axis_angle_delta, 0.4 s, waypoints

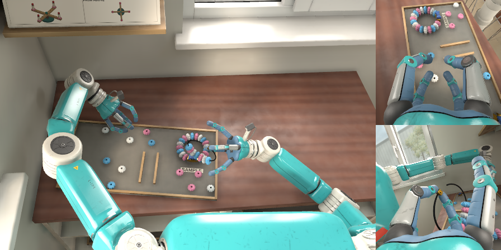R 389 75 199, -18 92 35, 39 40 -83, 6, tips 0 -9 123, 75 0 122, 0 10 123, -75 0 122. L 527 334 128, -28 -68 -68, -78 -24 57, 33, tips 0 23 123, 23 0 123, 0 -23 123, -23 0 123. Base. Camera -138 196 1080, 57 -5 -82, -3 -100 4

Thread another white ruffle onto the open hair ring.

right position: 0.0 0.0 0.0; gripper: 0.0; thumb: 0.0 0.6 -0.3; index: -0.1 0.0 0.0; middle: 0.0 -0.9 -0.5; ring: 0.0 0.0 0.0
left position: 3.6 7.2 -4.3; rotation: 0.94 -0.28 0.22 32.2; gripper: 3.2; thumb: 0.0 0.0 0.0; index: -0.1 0.0 0.0; middle: 0.0 0.0 0.0; ring: 0.0 0.0 0.0
base: 0.0 0.0 0.0
